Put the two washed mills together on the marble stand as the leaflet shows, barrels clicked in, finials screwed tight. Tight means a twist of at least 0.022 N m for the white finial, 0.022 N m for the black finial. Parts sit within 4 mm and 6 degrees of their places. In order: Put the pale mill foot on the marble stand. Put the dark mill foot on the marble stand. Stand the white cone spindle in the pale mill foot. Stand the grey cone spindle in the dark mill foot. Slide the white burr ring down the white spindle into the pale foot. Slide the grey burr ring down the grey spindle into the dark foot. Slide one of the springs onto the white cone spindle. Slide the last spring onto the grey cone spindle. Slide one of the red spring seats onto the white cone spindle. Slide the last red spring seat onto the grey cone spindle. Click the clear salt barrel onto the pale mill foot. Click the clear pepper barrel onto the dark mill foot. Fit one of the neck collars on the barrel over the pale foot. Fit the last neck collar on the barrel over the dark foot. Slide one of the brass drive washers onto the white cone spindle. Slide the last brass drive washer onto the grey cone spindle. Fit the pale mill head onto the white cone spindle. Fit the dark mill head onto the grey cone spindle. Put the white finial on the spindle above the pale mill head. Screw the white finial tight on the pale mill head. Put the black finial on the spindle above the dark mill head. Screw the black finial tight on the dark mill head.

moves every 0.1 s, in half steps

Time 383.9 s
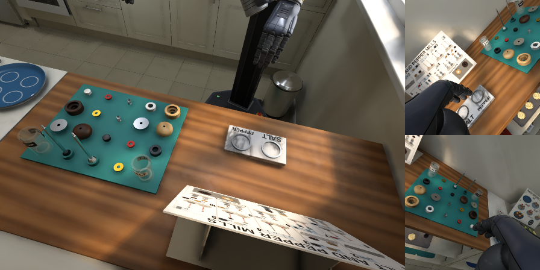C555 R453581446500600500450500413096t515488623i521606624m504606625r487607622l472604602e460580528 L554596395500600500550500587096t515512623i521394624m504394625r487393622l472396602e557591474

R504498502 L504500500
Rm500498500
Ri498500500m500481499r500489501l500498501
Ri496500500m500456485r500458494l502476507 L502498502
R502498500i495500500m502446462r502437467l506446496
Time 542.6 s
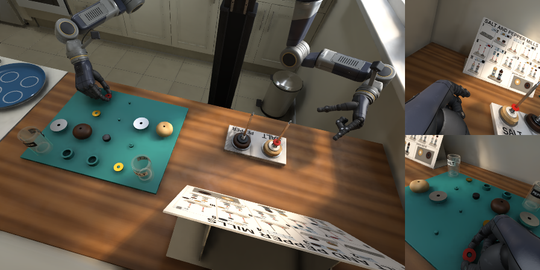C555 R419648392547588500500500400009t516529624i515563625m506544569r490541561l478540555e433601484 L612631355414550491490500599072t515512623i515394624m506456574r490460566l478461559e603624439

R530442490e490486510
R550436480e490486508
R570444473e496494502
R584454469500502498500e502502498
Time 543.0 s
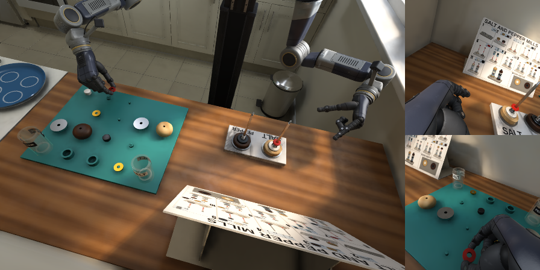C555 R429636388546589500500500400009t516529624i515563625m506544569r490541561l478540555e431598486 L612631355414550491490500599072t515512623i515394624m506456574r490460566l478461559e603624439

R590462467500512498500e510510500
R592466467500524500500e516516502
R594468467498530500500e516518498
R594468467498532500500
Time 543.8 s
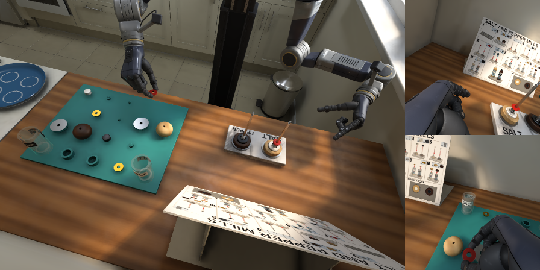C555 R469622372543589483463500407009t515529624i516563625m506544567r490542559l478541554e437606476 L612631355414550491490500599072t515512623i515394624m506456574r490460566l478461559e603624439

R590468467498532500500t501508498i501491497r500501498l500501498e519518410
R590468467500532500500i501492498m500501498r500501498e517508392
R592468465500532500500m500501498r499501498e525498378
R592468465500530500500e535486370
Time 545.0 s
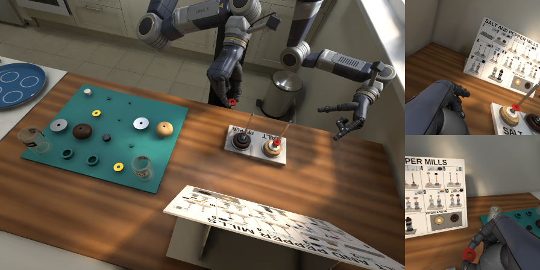C555 R527606350530589464424499435009t516529624i516562625m506545563r489543557l478542552e468596413 L613631355414550491490500599072t515512623i515394624m506456574r490460566l478461559e603624439

R522500498t500507498i500493498l500500499e518494490
Rt500504499i500496499m500500501r500499500l501500500
R498500502m500499503r500499502l501499502
R498498502r500499503
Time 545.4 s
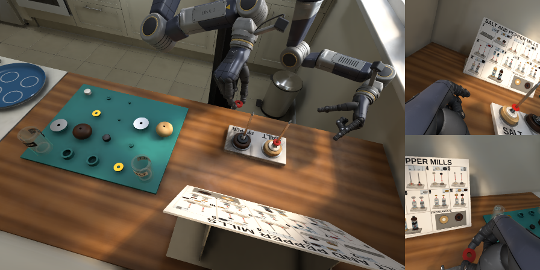C555 R530606350530588464424500435009t516529624i515562625m506545564r490542557l478541551e470595411 L613631355414550491490500599072t515512623i515394624m506456574r490460566l478461559e603624439

Rm500499503l501499502
hold
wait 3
R496500504
hold
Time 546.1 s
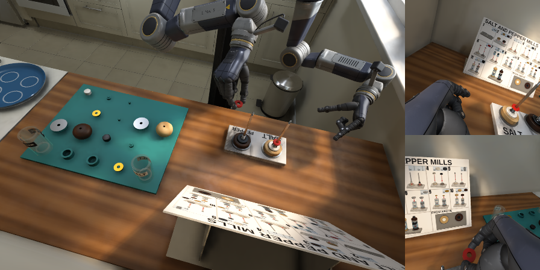C555 R530606350530588464424500435009t516529624i515563625m506543567r490542559l479540554e470595412 L613631355414550491490500599072t515512623i515394624m506456574r490460566l478461559e603624439

hold
hold
R514500498
R530504494
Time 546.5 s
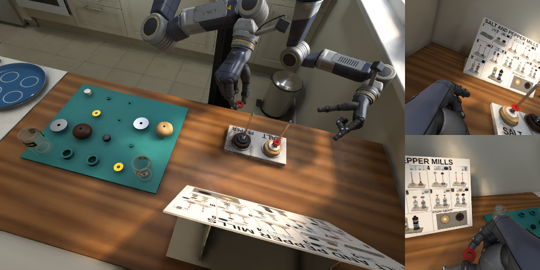C555 R532606349530588464424500435009t516529624i515563625m506543567r490542559l479540554e471595411 L613631355414550491490500599072t515512623i515394624m506456574r490460566l478461559e603624439

R540506490500502500500
R542506490
R536504492
R526504496
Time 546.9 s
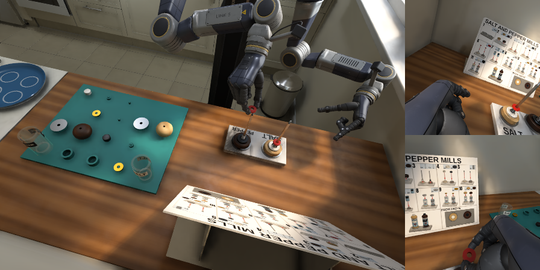C555 R541608347530589464424500435009t516529624i515563625m506543567r490542559l479540554e479594408 L613631355414550491490500599072t515512623i515394624m506456574r490460566l478461559e603624439

R512510498
R502516502e496502502
R498520504
R498522502
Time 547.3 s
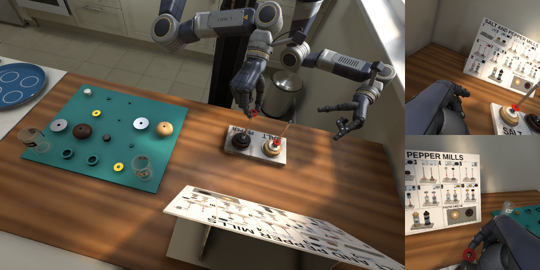C555 R542612346530588464424500435009t516529624i515563625m506543567r490542559l479540554e479594409 L613631355414550491490500599072t515512623i515394624m506456574r490460566l478461559e603624439

R498530502
R498538502
R498552502
R498568504
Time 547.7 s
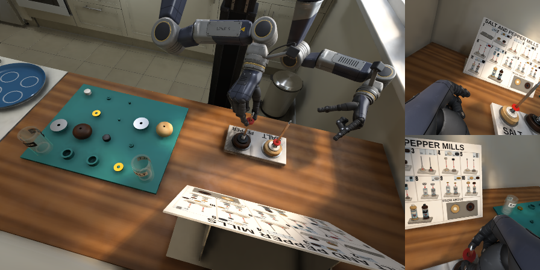C555 R542622346530589464424500435009t516529624i515563625m506543567r490542559l479540554e479598412 L613631355414550491490500599072t515512623i515394624m506456574r490460566l478461559e603624439

R498574504e494524522
R500570502e494518518
R498556502e496514516
R498540504
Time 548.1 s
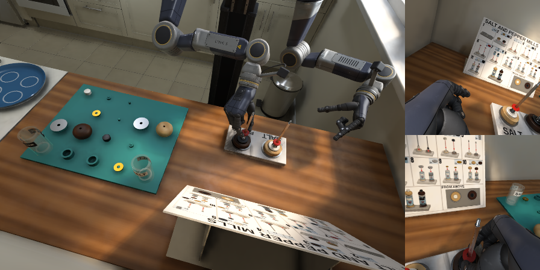C555 R542636346530588464424500435009t516529624i515563625m506543567r490542559l479540554e478602416 L613631355414550491490500599072t515512623i515394624m506456574r490460566l478461559e603624439

R498520502
Rt500503499i501497499m500500501r500500501l500500501
Rt500501500i500499500r500500501l500500501
Rt500499500i500501500m500500499r500500499l500500499
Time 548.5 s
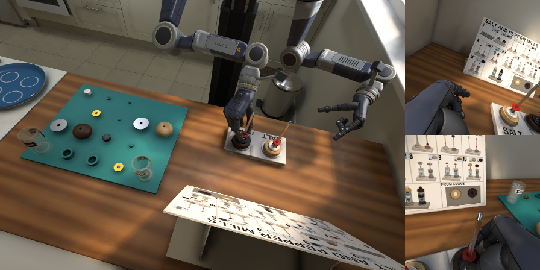C555 R542638346530589464424500435009t516529624i516563625m506543567r490542560l478540555e478603417 L613631355414550491490500599072t515512623i515394624m506456574r490460566l478461559e603624439

Rt500498500i499502500m500500499r500500499l500500499
Rt500497500i500503500
Rt500496500i500504500
Rt500495500i500506500m500500502r500500502l501499502
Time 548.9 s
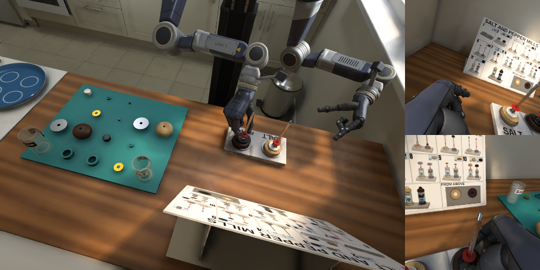C555 R542638346530589464424500435015t515525624i515567625m506543567r490542559l478540554e478603417 L613631355414550491490500599072t515512623i515394624m506456574r490460566l478461559e603624439

Ri500505500m500500505r500500503l501499504
Rr500501503
Rm500500505r500500502l500500503
Rm500500502r500500502
Rm500500502l500500502
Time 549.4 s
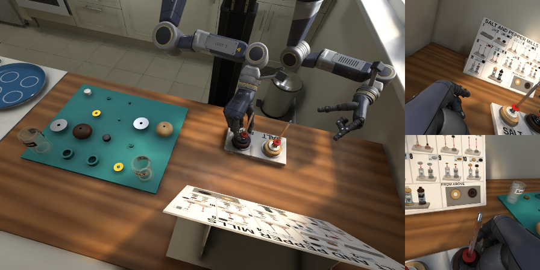C555 R542638346530588464424500435020t515522624i515572626m506543573r490542563l478539558e478603417 L613631355414550491490500599072t515512623i515394624m506456574r490460566l478461559e603624439

Rr500499501
Rr500499501
Rm500501501
hold
Rt500496501i500505501m500500505r500500501
Rt499486502i502515502m499502520
Rt500475500i505526500m498523541
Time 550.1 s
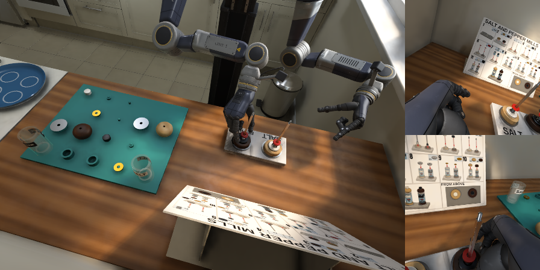C555 R542638346530589464424500435036t515512626i516583627m506544589r490541566l478539560e478603417 L613631355414550491490500599072t515512623i515394624m506456574r490460566l478461559e603624439

Rt500472498i507526498m500552543r500499500
Rt500480497i506518497m501556527
Rt500490498m502535507
Rm501517499
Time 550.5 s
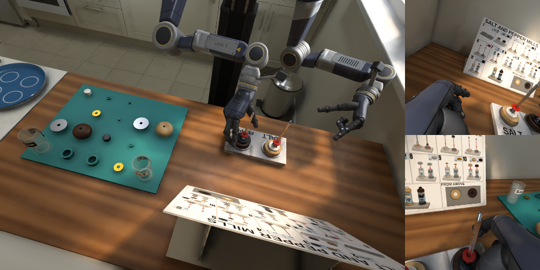C555 R542638346530589464424500435096t515488623i523605625m506601625r490540566l478539560e478603417 L613631355414550491490500599072t515512623i515394624m506456574r490460566l478461559e603624439

hold
R498494502m500504500
R498478504
R498456504
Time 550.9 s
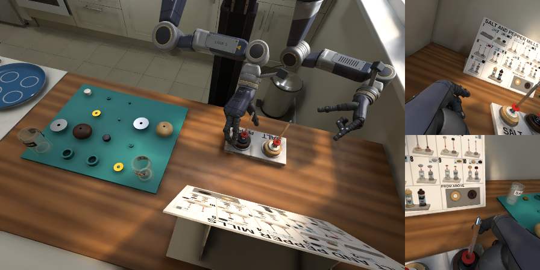C555 R542635347530588464424500436096t515488623i523605625m506607625r490540566l478539560e478603417 L613631355414550491490500599072t515512623i515394624m506456574r490460566l478461559e603624439

R498430502
R498410500e500468470
R490402498502496502500e496460464
R476402492504494504500e490458468
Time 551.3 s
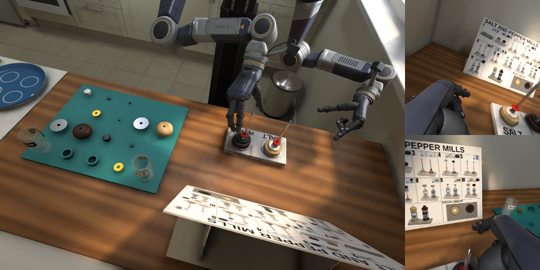C555 R540616346530589466425500434096t515488623i523605625m506607625r490540566l478539560e478597411 L613631355414550491490500599072t515512623i515394624m506456574r490460566l478461559e603624439

R448424480508490508500e472462478
R422454469510488512500t500504501i500495501m500495500e454470490
R408484463510486514500t500512501i500487501m500488500e444482502
R404506461512486514500t500512501m500488500e442488510
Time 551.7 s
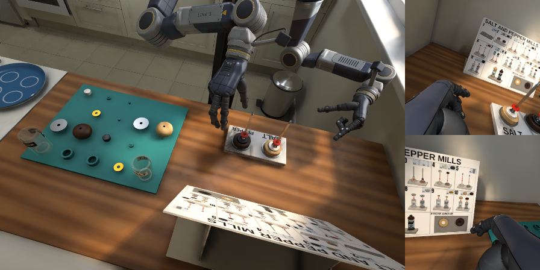C555 R524608339524594475431498427085t515496624i523594627m506598625r490540566l478539560e469590408 L613631355414550491490500599072t515512623i515394624m506456574r490460566l478461559e603624439

R402516461512486514500t500513500i501494498m500488500
R404518461510486514500t500505500i501495499m500495500
R404518461510486514500t500505500i500496500m500495500
R404518461510486514500t500504500i500498500m500498500
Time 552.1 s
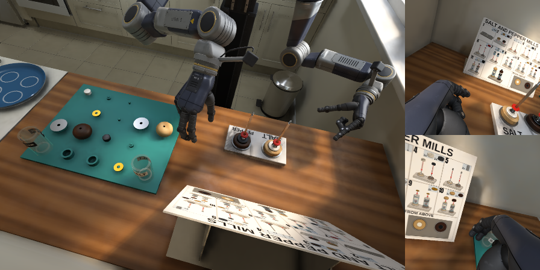C555 R502612330516598486440498420068t515505624i524588625m506589625r490540566l478539560e458589411 L613631355414550491490500599072t515512623i515394624m506456574r490460566l478461559e603624439

R404518461512486514500t500509500i500497500m500496500r500501498l501500498e464478506
R404518461512486514500t500502500i500499500m500499500r500500501l501500500e468474502
R404518461510486512500t500498500m500499500r500500501e474478502
R406520461508488512500l500500501e482482500
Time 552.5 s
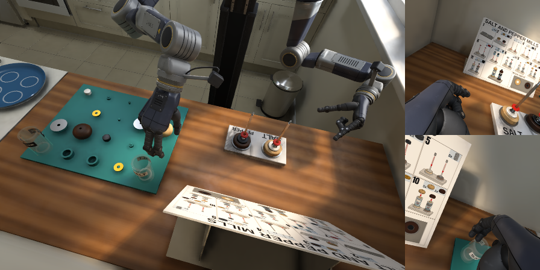C555 R481617321507600496449500414064t515508624i524587625m506587625r490540566l479539560e451584412 L613631355414550491490500599072t515512623i515394624m506456574r490460566l478461559e603624439

R410524465506492508500t500498500e486488502
R418530469e490494504
R440538480
R464538488
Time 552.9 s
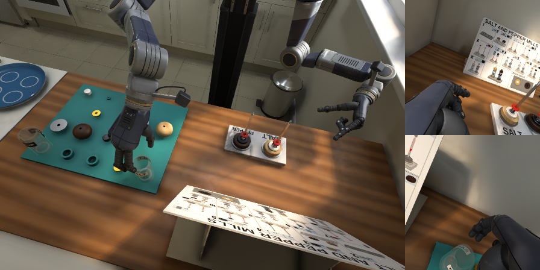C555 R466624315505600498451501413065t515507624i524587625m506587625r490540566l479539560e449583413 L613631355414550491490500599072t515512623i515394624m506456574r490460566l478461559e603624439

R484524496
hold
hold
hold
hold
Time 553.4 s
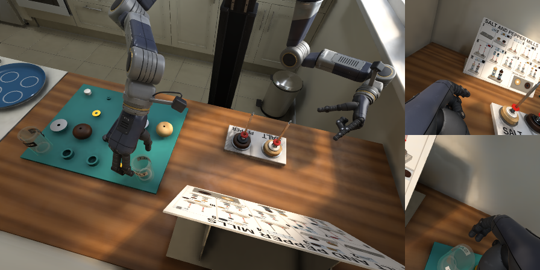C555 R465626314505600498451500413065t515507624i524587625m506587625r490540566l479539560e449584413 L613631355414550491490500599072t515512623i515394624m506456574r490460566l478461559e603624439

hold
hold
R502500502
hold
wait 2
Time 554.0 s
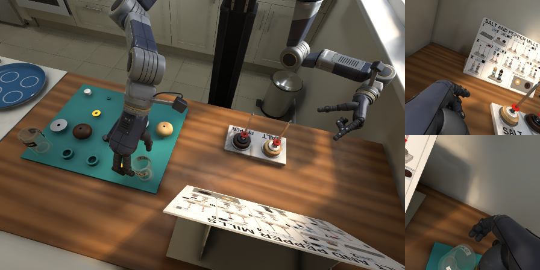C555 R465627314505600498451500413065t515507624i524587625m506587625r490540566l479539560e449584413 L613631355414550491490500599072t515512623i515394624m506456574r490460566l478461559e603624439

R502512504
R504528506
R502534504
R500528502
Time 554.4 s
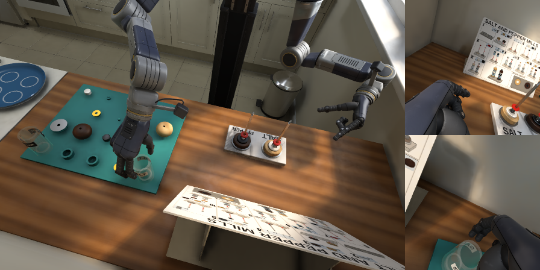C555 R466632314505600498451500413065t515507624i524587625m506587625r490540566l479539560e450586414 L613631355414550491490500599072t515512623i515394624m506456574r490460566l478461559e603624439

R500516502
hold
hold
Rt500504500i500496500m500496500
Rt500512500i500488500m500488500
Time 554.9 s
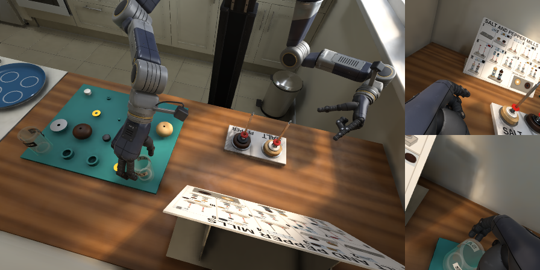C555 R466634314505600498451500413063t515508624i524586625m506586625r490540566l479539560e451587414 L613631355414550491490500599072t515512623i515394624m506456574r490460566l478461559e603624439

Rt500512500i500488500m500488500
Rt500506500i500494500m500493500
Rt500504499i500499499m500499499l500500499
Rt501512498i499496499m500496498r500500497l500500497
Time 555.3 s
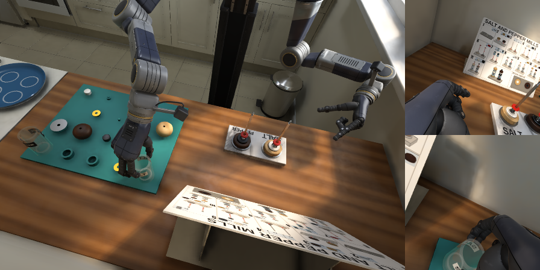C555 R466634314505600498451500413047t515515624i524577625m506578625r490540566l479539560e451587414 L613631355414550491490500599072t515512623i515394624m506456574r490460566l478461559e603624439

Rt501520497i499492499m500493498l501500497
Rt501518497m500492498r500500497
Rt501520497i499489499m500489498r500500497l501501497
Rt501519496i499488498
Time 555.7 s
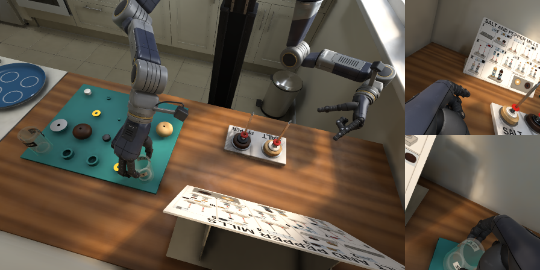C555 R466634314505600498451500413045t515517624i524577625m506578625r490540562l479539556e451587414 L613631355414550491490500599072t515512623i515394624m506456574r490460566l478461559e603624439

Rr500500497l500500498
Rt501520496r500501497l500500498
hold
R500494504
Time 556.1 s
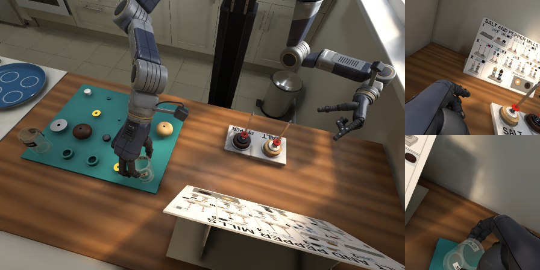C555 R466634314505600498451500413044t515517624i524576625m506577625r490541559l479540553e451587414 L613631355414550491490500599072t515512623i515394624m506456574r490460566l478461559e603624439

R500476504r500501498l500501498
R504454506
R518432510e492476490
R534418516r499501499l500501499e492470488
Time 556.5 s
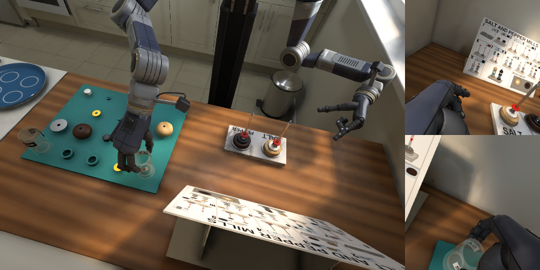C555 R468625315505600497451500413044t515517624i524576625m506577625r490542557l478541551e449584414 L613631355414550491490500599072t515512623i515394624m506456574r490460566l478461559e603624439

R556420524e502474484
R574432531500500500500e512482482
R586444537e520486480
R590454539e526488478
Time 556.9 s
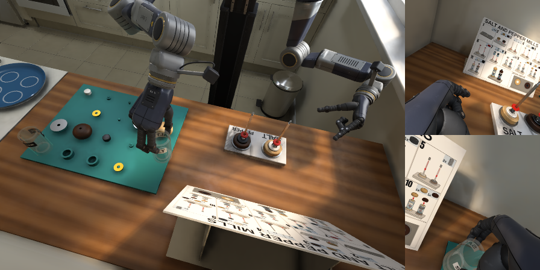C555 R483610321505600497451500413044t515517624i524576625m506577625r490542556l478542551e451580410 L613631355414550491490500599072t515512623i515394624m506456574r490460566l478461559e603624439

R592458539e532486476
R594458539e538484472
R594458539e542482472
R592458539e548480472
